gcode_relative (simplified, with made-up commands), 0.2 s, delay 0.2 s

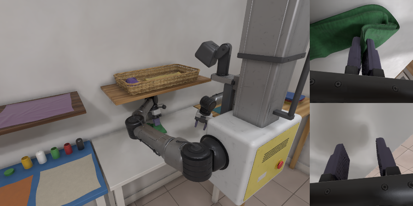R 383 -142 71, 17 8 -98, -80 -57 -19, 46. L 591 66 55, -33 -1 -95, -95 -2 33, 7. Base. Camera -268 561 664, 79 -45 -41, -51 -86 -4

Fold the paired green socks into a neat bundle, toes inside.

T2 G91 G1 X4.1 Y0.6 Z-4.4 A0.0 B0.5 C0.1 S24.1
